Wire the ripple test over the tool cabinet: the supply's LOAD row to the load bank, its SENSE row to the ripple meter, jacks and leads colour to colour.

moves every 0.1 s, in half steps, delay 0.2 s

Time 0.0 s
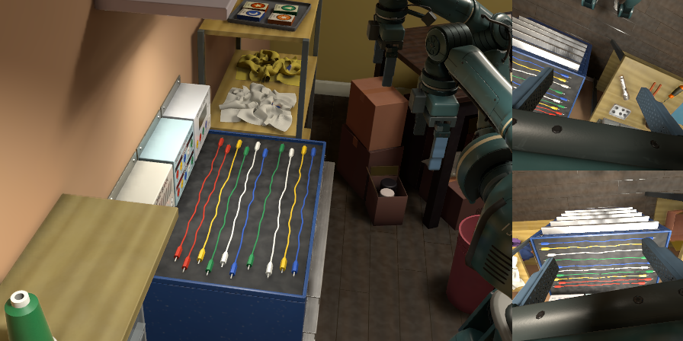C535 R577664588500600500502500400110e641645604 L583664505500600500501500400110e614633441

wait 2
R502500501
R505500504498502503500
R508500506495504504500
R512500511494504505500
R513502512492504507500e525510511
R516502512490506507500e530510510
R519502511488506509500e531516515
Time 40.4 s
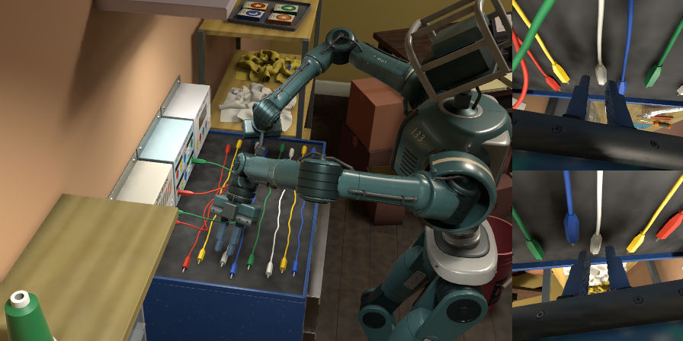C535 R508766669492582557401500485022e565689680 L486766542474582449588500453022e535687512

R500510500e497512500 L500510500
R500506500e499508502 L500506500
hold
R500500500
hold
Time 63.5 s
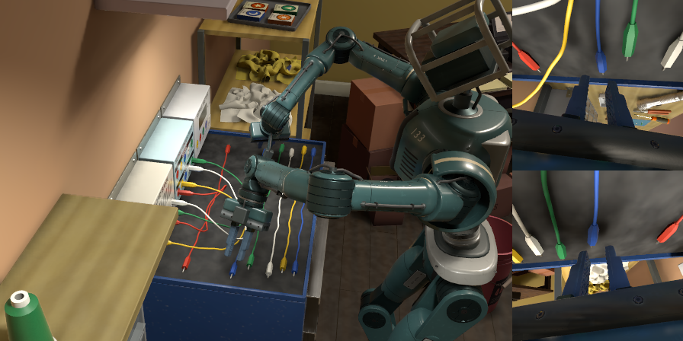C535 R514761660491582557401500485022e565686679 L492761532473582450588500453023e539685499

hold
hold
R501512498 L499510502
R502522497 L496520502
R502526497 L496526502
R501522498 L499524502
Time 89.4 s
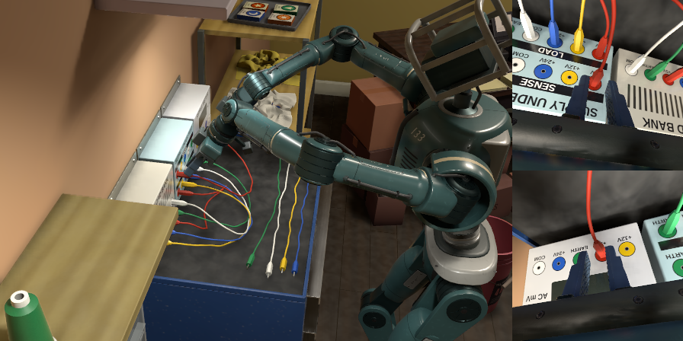C535 R476745651442580516474500403022e568685683 L464735586443582504492500400023e536680521

R566480519500536500500e522474514 L553494442500466500500
R569482521500538500500e522476514 L555500439500462500500
R571486522498538499500e521480513 L556508437498462499500
R571498518498538499500e517486510 L557516440498462499500
R573508516500538500500e512492507 L557522443500462500500
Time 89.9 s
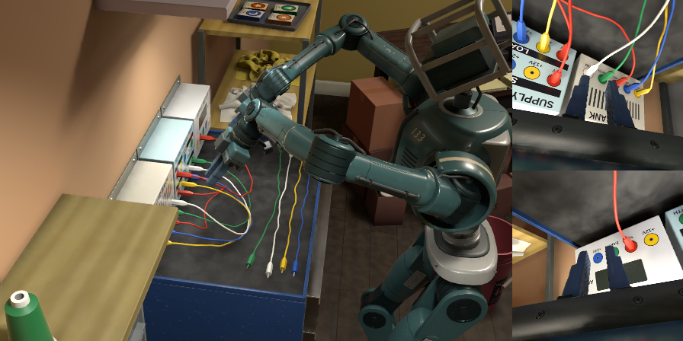C535 R494739656450581532445500416022e574678687 L479734571444581486524500403023e540673511

R573516516500538500500e510496507 L559526444500462500500
R573518516498538499500e508496506 L560528445500460500500
R571522515498540499500 L560530445500460497500
R570524516498540499500 L555532446500462497500
R564526517498538499500 L543536448500462500500
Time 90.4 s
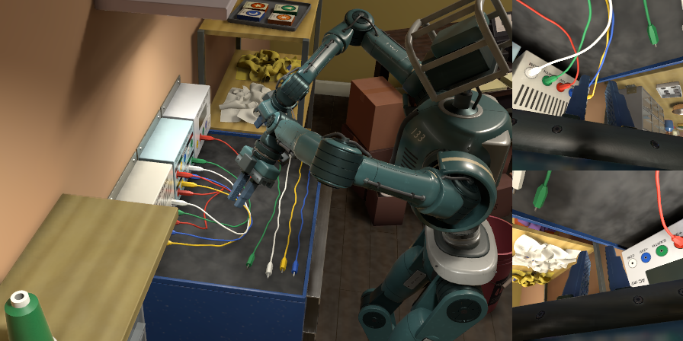C535 R514743660465581547419500441022e577677689 L495741556452582467557500418023e542672505

R555530520498538499500 L533542452500462500500
R538540523500538500500 L516550457500462500500e492518501
R521548523500534500500 L503554462500464500500
R509550519498528499500 L497554473500470500500
R503544512498522499500e485520494 L499548482500478500500
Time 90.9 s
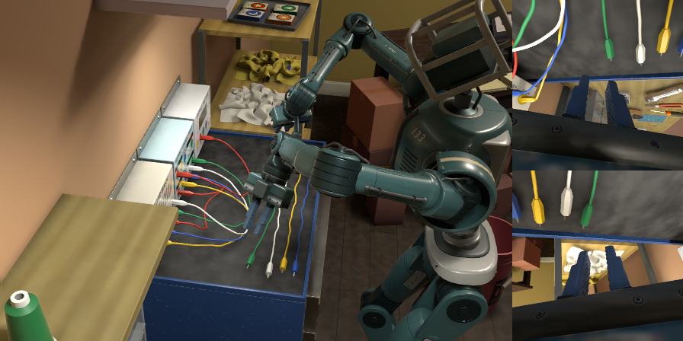C535 R526753666484582556404500473022e577682691 L503753543466582453582501442023e541676503

R501532506500514500500e485510489 L499536492500486500500
R500520500499508502500 L500524497500490500500
R500510500 L500512500
R500504500500502500500
hold
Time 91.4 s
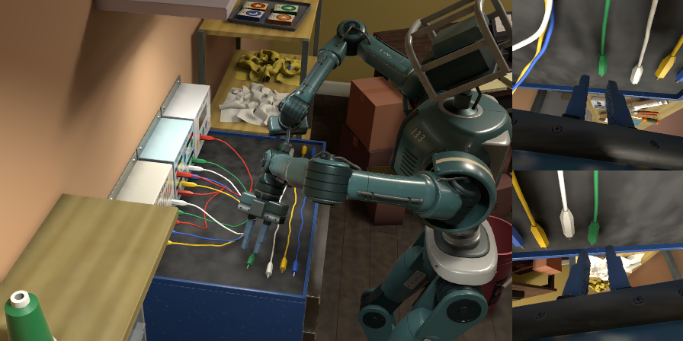C535 R527761667491582557401500485022e574685690 L503762540473582449589500454023e538682505

hold
R505508496500498500500 L500510500501500498500
R509518494 L499520502
R506524495498498499500 L497524500
R501524498 L499522502
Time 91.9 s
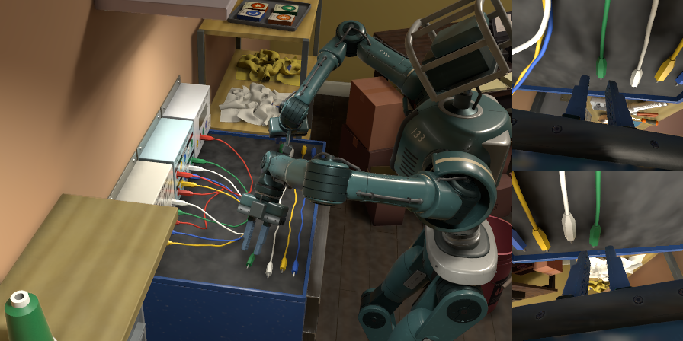C535 R528763667492582557401500485022e573686689 L503764541474582449589500454023e538683505

R500522500 L500520500
R500516500 L500516500
R500512500500500500500 L500510500
R500508500 L500504500
L500502500
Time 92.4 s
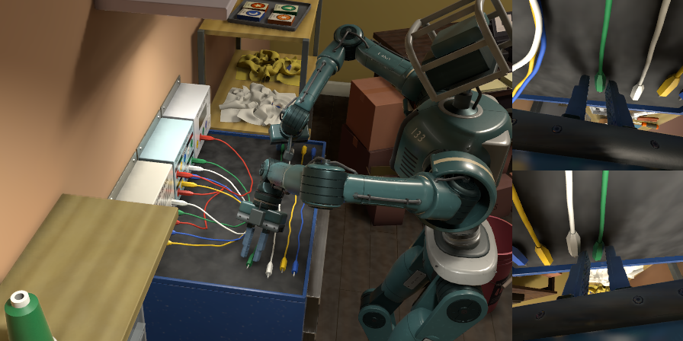C535 R528767667491582557401500485022e572689689 L502768541474582449589500454023e537686506

hold
hold
R502504501500500500479 L500498500500500500477
hold
L500500500
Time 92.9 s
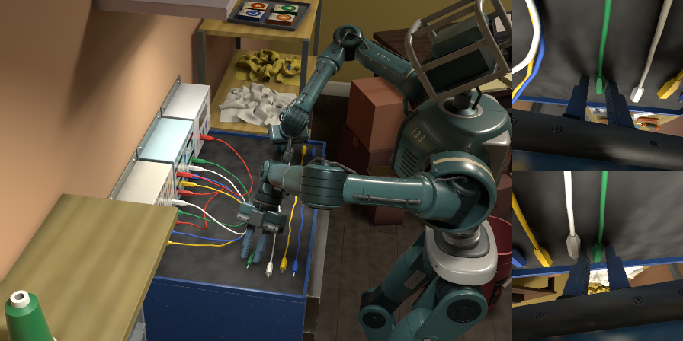C535 R528768667491582557401500485018e572689689 L502769541474582449589500454022e537686506

hold
hold
R500500497 L500500500
R500498497 L500496503
R500492497500498500500 L502490504500502500500
R500486497500494500500 L501480506500506500500
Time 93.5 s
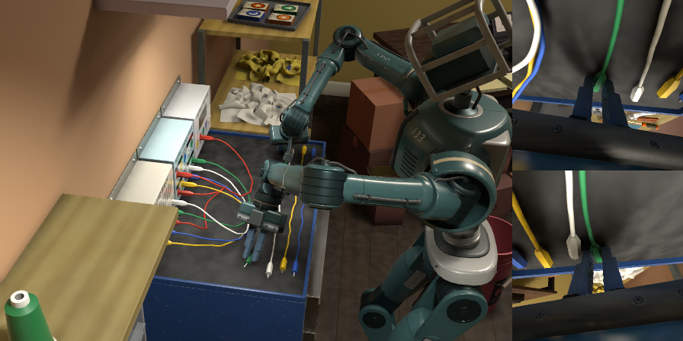C535 R528768666491582557401500485013e572689689 L502768541474582449589500454013e537685506

R500478497500490500500 L499464512502512501500
R496472495499486502500 L496450522502518504500
R489466495499480502500 L489440539504524505500
R482462494500474500500e515474506 L482434551504530505500
R470458493500470500500e515472503 L479432559504532505500
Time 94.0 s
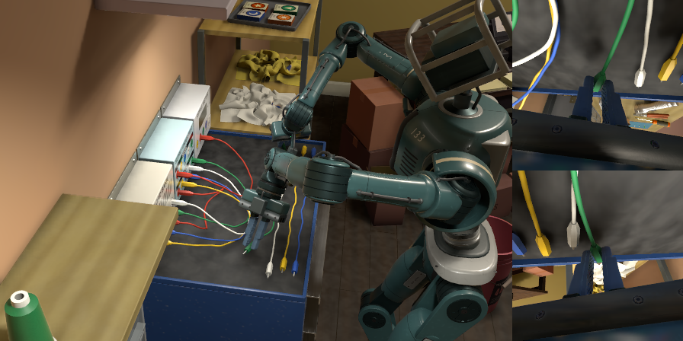C535 R527762665484582555404499474013e575686691 L501758546465582455582503442013e539680506

R463458493500466500500 L478434561505532506500
R460458493500464500500 L475436564506534505500
R459458492499464502500 L475442568506534505500
R453464493499462502500 L472458576506534505500e501484526
R449474495500462500500 L466474584508534506500e497492535
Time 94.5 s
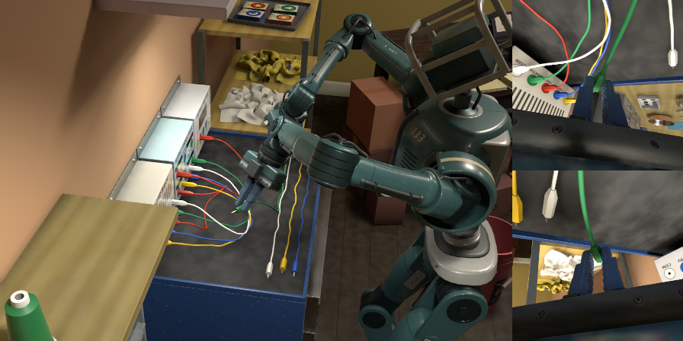C535 R518750663467582547417498445013e579680692 L495740563450582472560509420013e541672509

R444484499500464500500 L464484590508534503500
R441490496499464502500 L464492590508532503500
R438492497499462502500 L463494594508534503500
R438492497499462502500e498502499 L463494594508534503500
R441494496500464500500 L466494594510534503500
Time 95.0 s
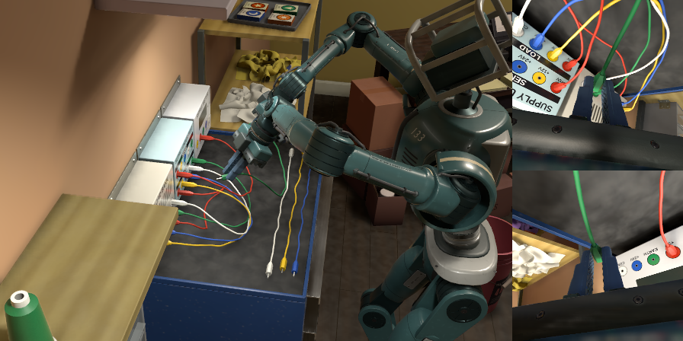C535 R502745662452582532441497419013e580681694 L485735587442581495532517407013e539674520

R440496493500464500500 L470496592509534502500
R445500490497464500500 L477500589509534502500
R450504491497466500500 L482502589509534502500
R459510492500472500500 L485506581509532502500
R468512494500478500500 L487510572507528500500
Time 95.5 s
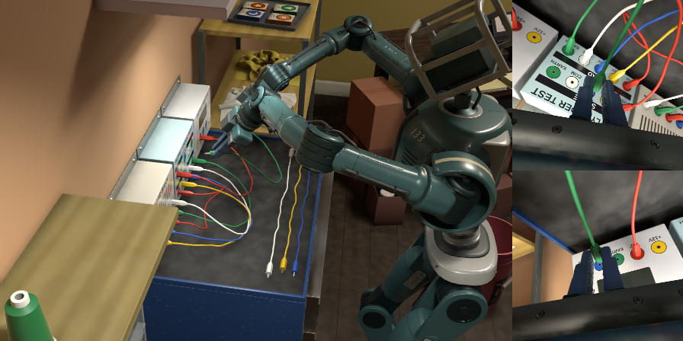C535 R486745660444582513471495405013e578684693 L478735612443580519501524403013e536681532

R478516496500486500500 L485514554506522499500
R484516498500492500500 L482516534506514499500
R488512499500496500500 L484516515503508500500
R492508501 L489514505
L494508501
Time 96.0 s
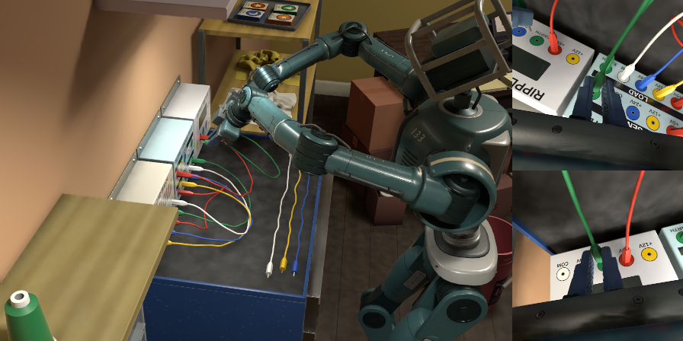C535 R480748659443582506483495402013e575687691 L473738625448579533484529406013e536688539

hold
hold
hold
R494498498499498502500 L491498498506500499500
R488496499499498504500 L484498498508500499500
R486498499 L483500500506500499500
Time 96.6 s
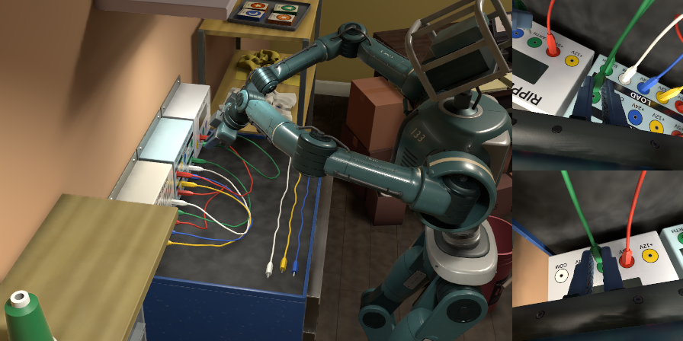C535 R480749660443582506483495402013e575688691 L472739625448579533484529406013e535690540

R487500501 L485500504
R486500502 L486500505
R486500502 L486500502
R484500501e491494488 L485500504
R480500503e489498487 L482500501
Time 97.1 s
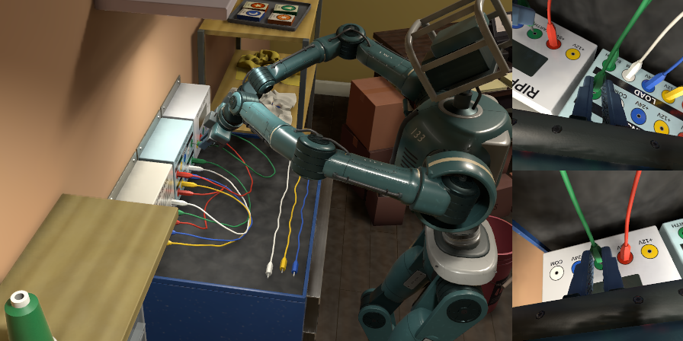C535 R476749660441581505484494401013e573689690 L468739625448578536484532407013e535692541

R478500506500500503500 L476502499502498504500
R476502505501500506500 L471502499
R474504505501502506500 L467504498501498506500
R470504508501502506500 L460504498501496506500
R474502508501500506500 L465504497501496506500
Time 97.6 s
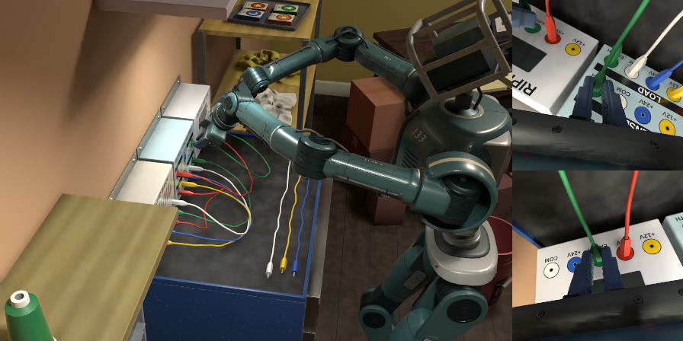C535 R472749660440580505484495401013e570690687 L465739625448578536484533407013e536694544

R481500506 L469504495
R490500503500500503500 L480502497502498504500
R500498500501500498500 L493500500500500503500
R507498498500500497500 L498500499499500502500
R510498497 L501500498
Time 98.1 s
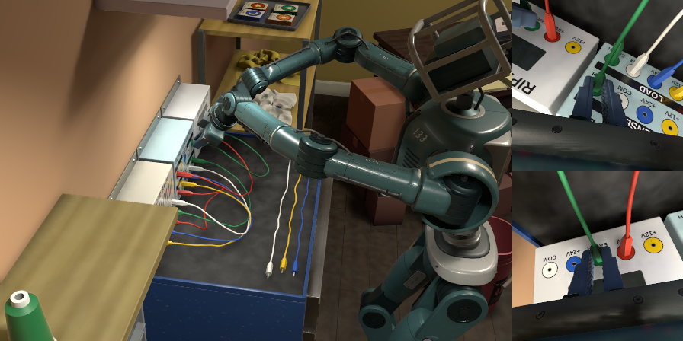C535 R471749661440580506484495401013e570690687 L464739626449578537484533407013e536694544

L501500498
hold
hold
R510498497500500497510 L501500498500500500510
R510498497500500497507 L503500500500500500509
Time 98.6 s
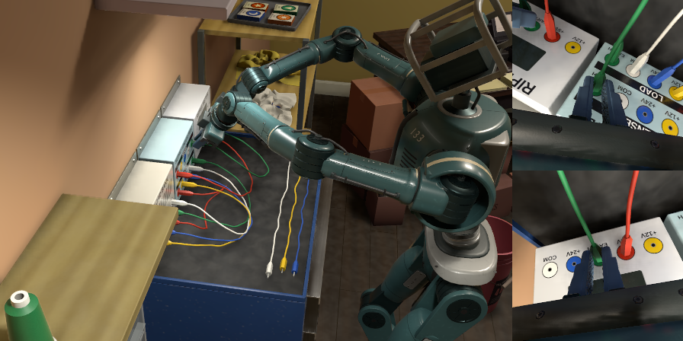C535 R472749661440580505484495401013e571689688 L464739626448578536483533407013e535693543

L502498501
hold
R499502502
hold
R506504499
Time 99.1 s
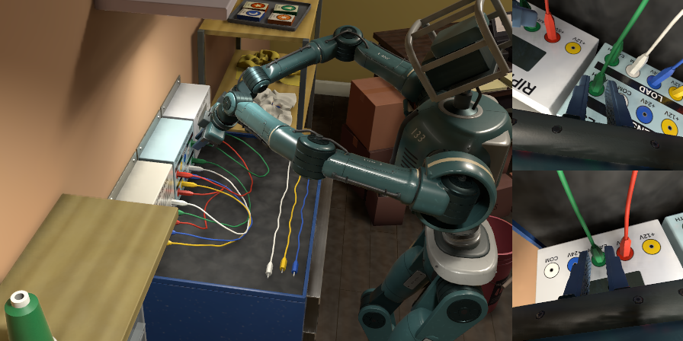C535 R473749660441581505484495401020e571689688 L465739626448578536483532407022e536693544

R515510496
R522514497
R525514496e512494511
R521510495
hold
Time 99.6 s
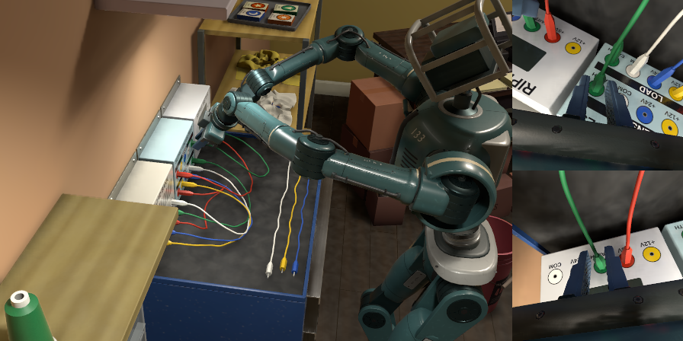C535 R477751660441581505483495402020e573689690 L465739626448578536483533407022e536693544

R501502498
hold
R500502500500500500480
hold
R500500500
hold
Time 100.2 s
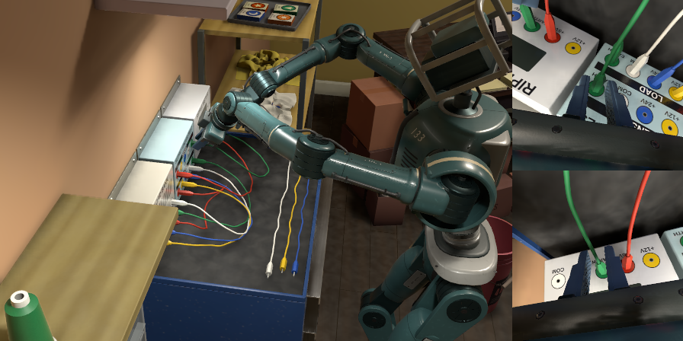C535 R478752659441581505483495402012e574689691 L465739626448578536483532407022e536693544

hold
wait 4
R494496501500500503500
R489496502
R482496504501500506500
R475494507500500507500
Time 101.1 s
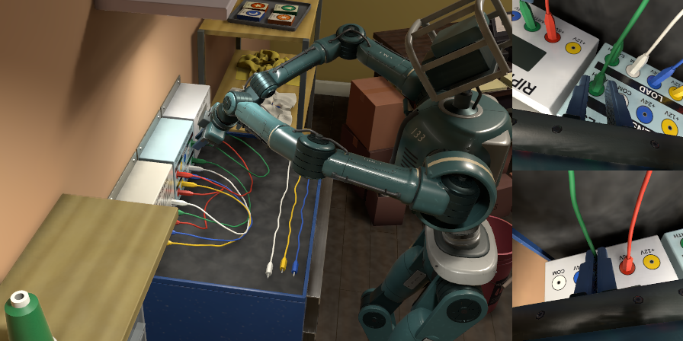C535 R479752659442581505484495402002e574689690 L465739626448578536483532407022e536693544

R468494509501500508500
R465494507
R466494505501502508500
R467492508
R469490512
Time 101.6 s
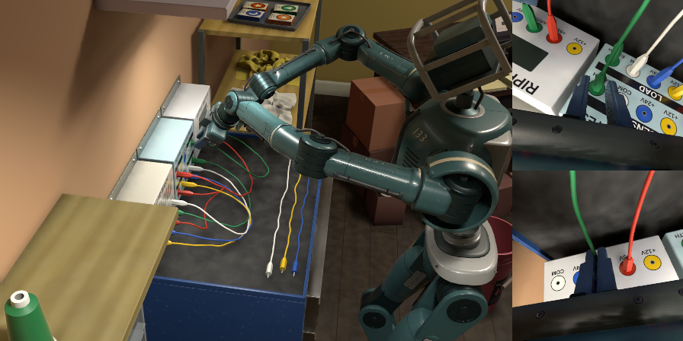C535 R478753659441581506484495401002e573690690 L466739626448577536483532407022e536693544

R468488514
R467490511
R472490507500500507500
R485490504499500504500
R492492501500502503518
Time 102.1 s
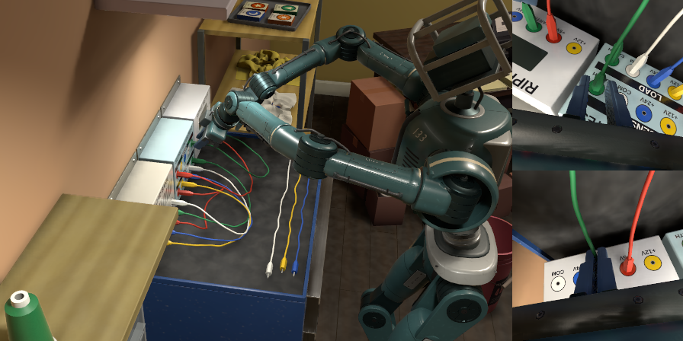C535 R478753659441581505484495401002e573690690 L466739625448577536483533407022e536693544

R493492500500502503500
R490490500
R486492502500500500500
R479488505
R478488503
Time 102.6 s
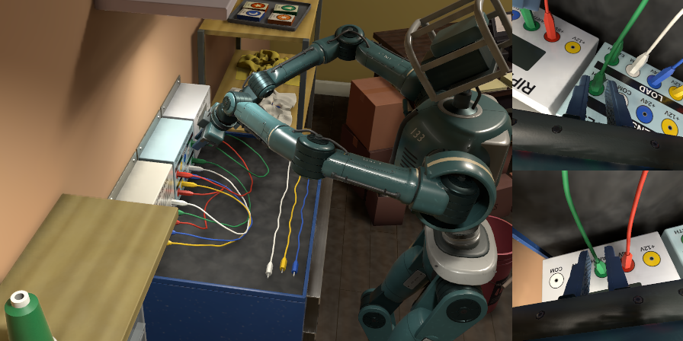C535 R476751659441581505483494402020e572689690 L465739626448578536483533407022e535693544

R483490503
R492494501
hold
hold
R500500500500500500479
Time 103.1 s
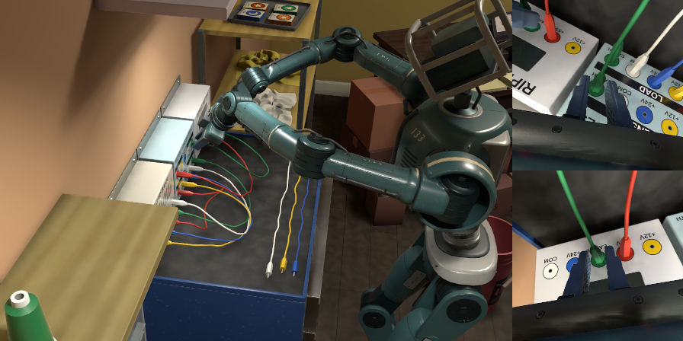C535 R472749660441581506483495402020e571690688 L465739626448578536483532407022e536693544

hold
hold
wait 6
R503500500
R506500499
hold
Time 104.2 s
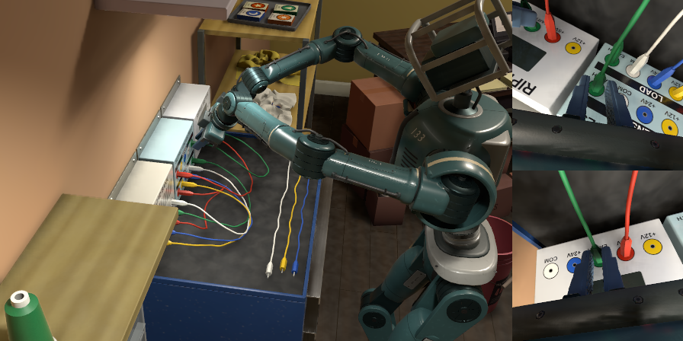C535 R472749660441581506483495402013e571690688 L465739626448578536483532407022e536693544

hold
hold
hold
L503498500
hold
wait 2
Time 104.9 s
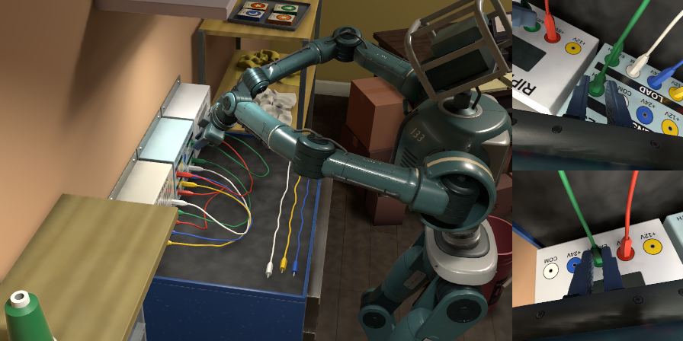C535 R472749660441580506483494402013e571690688 L465739626448578536483532407022e535693543

R501500498e496494495 L497498500
R498500499500500497510 L494498501
R497500500500500500509
R499500502500500500500
hold
hold
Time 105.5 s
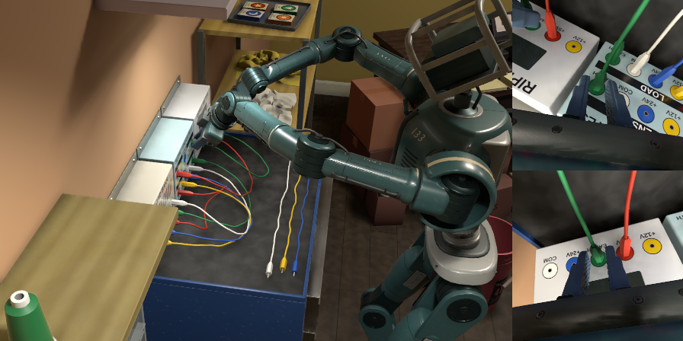C535 R472749660441581506483494402022e571689687 L464739626448578536483533407022e536693544

R506494499500502500500 L507494498500498500500
R511488498500504500500 L516486492500496500500
R521480498500508500500 L527478480497492500500
R532476501500512500500 L538474468497486500500
R544474500502518501500 L545480449494480501500
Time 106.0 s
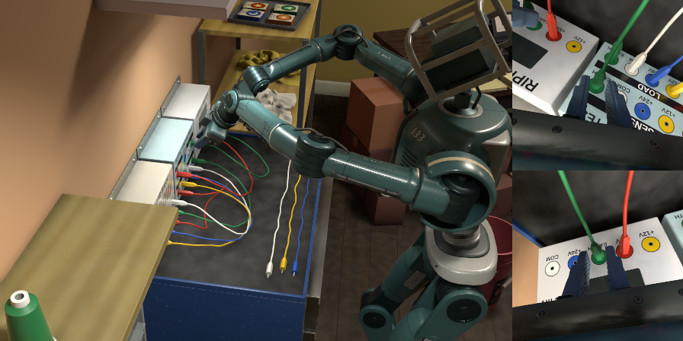C535 R475747660441581507480494402022e572687688 L467736624447578534486532406022e535690541

R556474499503526500500e521468508 L549488429493474500500
R564476497501532498500e521466505 L550494415491470498500e510450443
R571480498501536498500e521470505 L550496408491468498500e513452445
R576484498500538500500e520476507 L551498406491466498500
R577488500501538498500e515478503 L553502407491466498500
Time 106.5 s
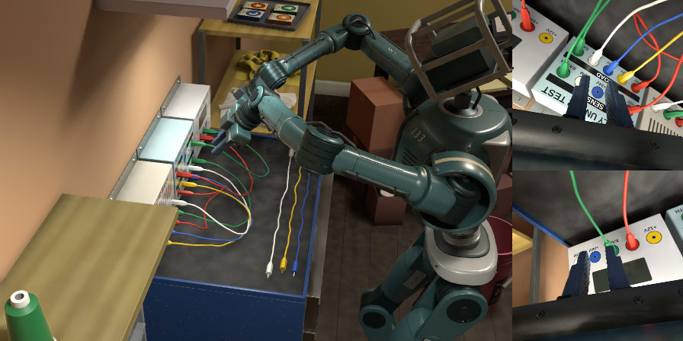C535 R490740660446581522456496410022e578680691 L481733605441579516509526404022e537677526

R577500500501538498500e510482500 L553510407490466497500
R574510497501538498500e504488498 L553516410491468496500
R574516497501538498500e499492494 L555520411491468496500
R575518496500536497500e499492494 L555524411491466496500
R577520497500536497500 L558526411491466496500
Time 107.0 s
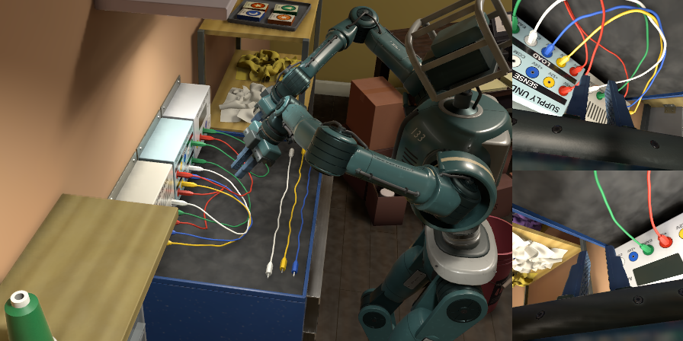C535 R511741659458581541428497431022e581675691 L496736580441580492538519410022e541670514

R574522497498538499500 L557524413492466494500
R571526498498538499500 L557524413492466494500
R562532501501538498500 L554528413492466494500
R542542504501536498500 L542532416493466492500
R524550505500534497500e475518487 L528538419493466492500
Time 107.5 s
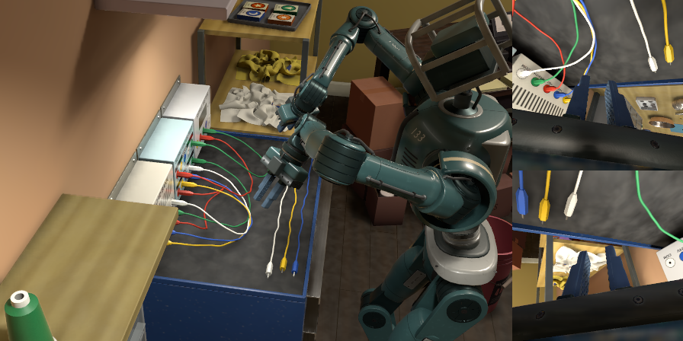C535 R531747659476582552408499460022e579676690 L511742557451581469565511425022e544670504

R511552505498528499500e475520484 L512546422493466492500
R504548505498522499500 L499550430493468492500
R500538503498516499500 L493552442495472494500
R500524500500508500500 L492550460496478495500
R500510500500504500500 L497540478498484496500e492518501
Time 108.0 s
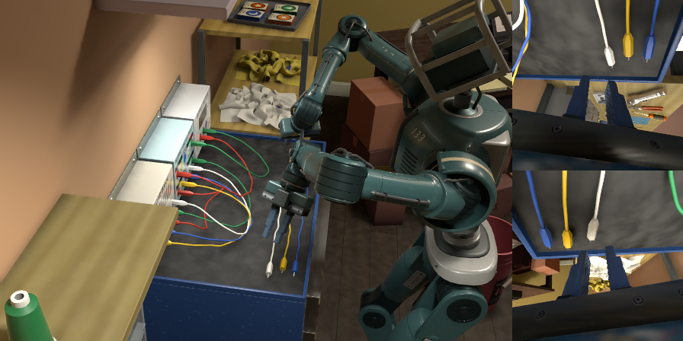C535 R534760660491582556401500483022e573682687 L514755537468582452585502447022e543676497

L499528492500490497500e493510510
L501514498
L500504500
hold
hold
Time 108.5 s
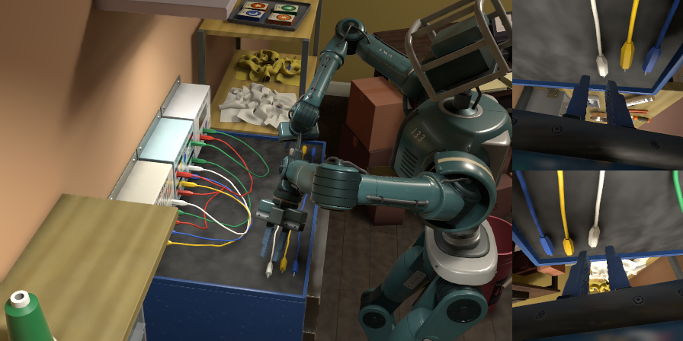C535 R534761660492582556401500485022e572683687 L514761534474582449589500454022e542679497

hold
hold
L497500500
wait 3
R504510501 L502510501
R509518504 L503522500
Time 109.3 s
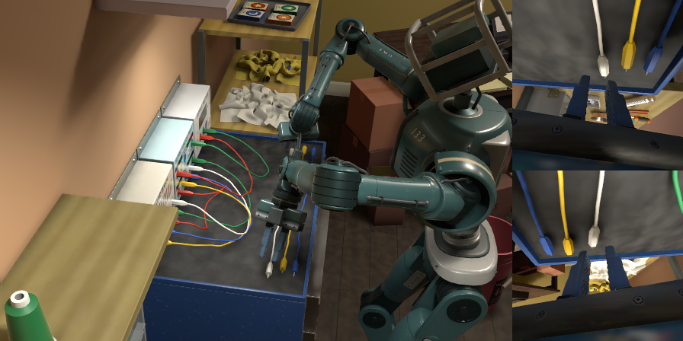C535 R534761660492582556401500485022e572683687 L513761534474582449589500454022e542679497

R506524505502498501500 L501526498
R503524502 L501524498
R500520500 L500522500
R500516500 L500518500
R500512500 L500510500
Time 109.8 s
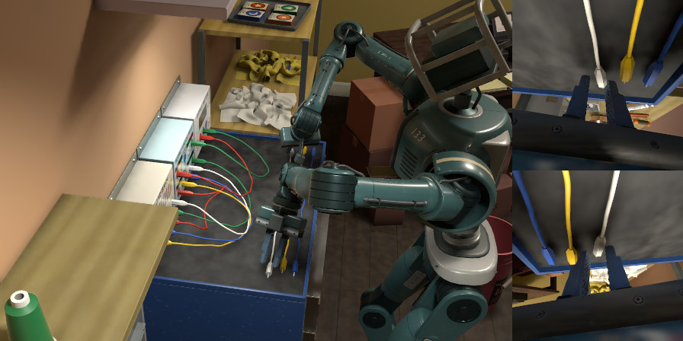C535 R536766661491582557401500484022e571686687 L514767534474582449589500454022e540683499

L499504502
hold
R500500500
R500500500500500500478 L500500500500500500478
hold
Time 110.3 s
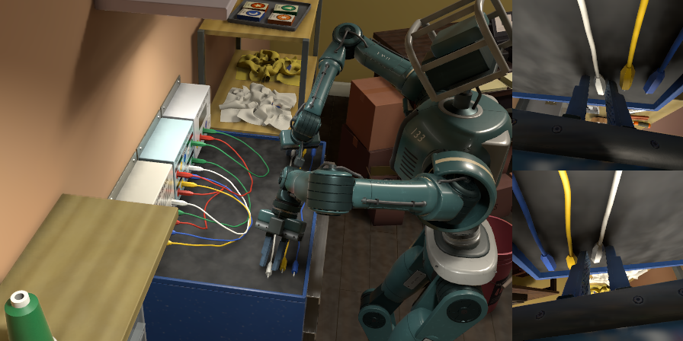C535 R536768661491582557401500484022e571687687 L514769534474582449589500454022e540684499

hold
hold
hold
R498500499 L500500500
R500498497 L500496503
R500492497500498500500 L502488504500504500500
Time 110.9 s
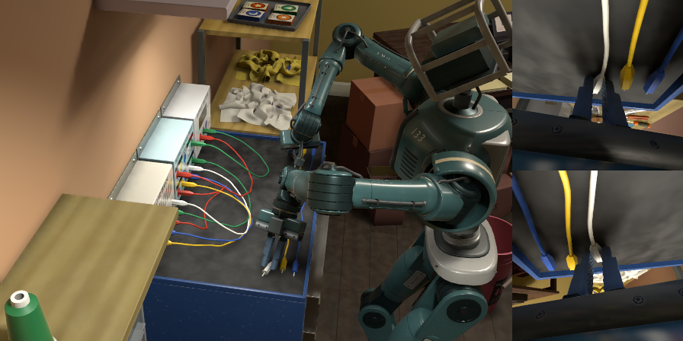C535 R535768661491582557401500484013e571687687 L514769534474582449589500454013e540684499

R500486497500494500500 L501480506500506500500
R500476497500490500500 L498464513502512501500
R496468499500486500500e514476505 L493450522502518501500
R486462502500480500500 L486440537499524502500
R476458505500474500500 L476436549499528502500
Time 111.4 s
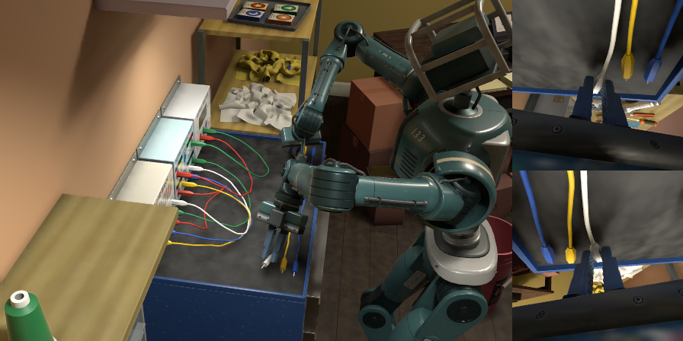C535 R535763660487582556403500477013e573684688 L513761537469582452584501446013e541679498

R464456508500470500500 L470432558502532501500
R457456511501466498500 L471432560502534501500
R455456511501464498500 L468436564502534501500
R452460514500464500500 L466444567502532501500e504474528
R449470519500464500500 L460458575502532501500e498482536
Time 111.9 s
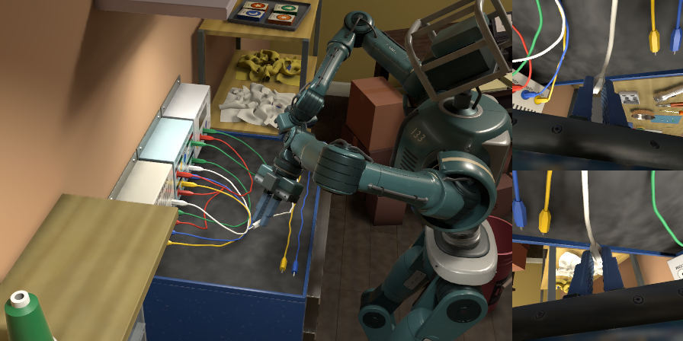C535 R525751662471582550413500450013e580678692 L505743552455582464565502424013e543671503

R443478523500464500500 L457474582502534501500e491496543
R441488523501464498500 L453486587502534501500e488506546
R439492525501464498500 L450492588502534501500e486512549
R440492528500464500500 L449494589502534501500e486516549
R438494527500464500500 L451494591504534501500e489516549
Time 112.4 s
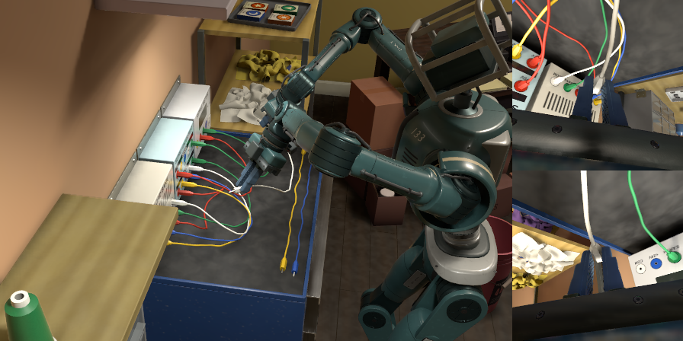C535 R510746668457582537435500424013e585679697 L493736574446582480538503408013e541670515

R439496525500464500500 L454494590504534501500
R441496523500464500500 L455496588502534501500
R443498523500464500500e498510503 L460498588502534501500
R449504522501466498500e493510500 L466502584504534501500
R455510517501470498500e490514497 L468506578504532501500
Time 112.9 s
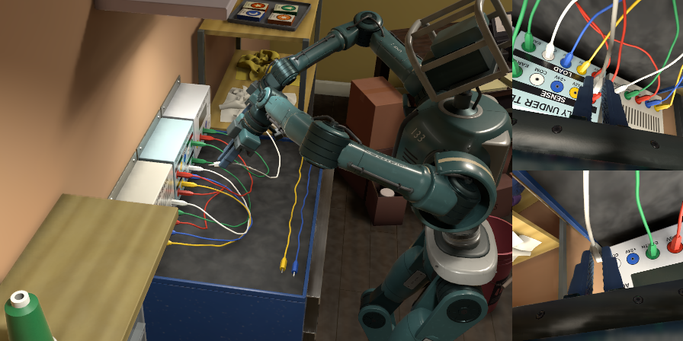C535 R493744675446582520464499407013e586682699 L481735599443582500508505400013e538676530

R462512512500476500500e488516496 L471510570503528500500
R472516507500484500500 L472514551502522501500
R482516504500492500500 L475518531502514501500
R487514501500496500500 L481518516502508501500
R492508501 L488512506500504500500
